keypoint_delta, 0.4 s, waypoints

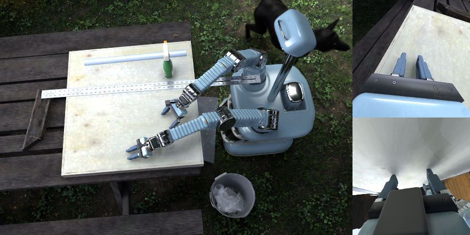R -122 1610 661, -57 76 -31, 48 0 -88, 80. L -314 1610 476, -84 52 -19, -22 0 98, 29. Camera 2429, -5 92 39, 100 5 0

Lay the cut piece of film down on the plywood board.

R510465506501501500501501500 L499502499500502504502502495
